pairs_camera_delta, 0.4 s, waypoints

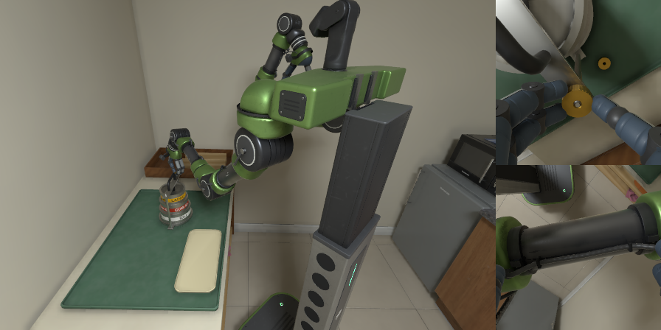R 203 -316 980, -3 88 47, -71 -35 61, 126, tips 0 -75 146, 12 74 147, -12 74 147. L -380 36 1278, -3 88 48, -75 -34 57, 20, tips 0 20 145, 12 -18 146, -12 -17 146. Base. Camera 1697, 3 -88 -48

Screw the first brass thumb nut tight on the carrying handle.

R: position x=+0 y=+0 z=-1 rotation rx=+0.1 ry=+0.0 rz=+0.0 | L: position x=-1 y=+1 z=-2 rotation rx=+0.8 ry=-25.9 rz=-14.4 grip=+3 thumb thumb_x=+0 thumb_y=+1 thumb_z=+0 index index_x=+0 index_y=-2 index_z=+0 middle middle_x=+0 middle_y=-2 middle_z=+0 | base forward=+0 left=+0 turn_left=+0.0
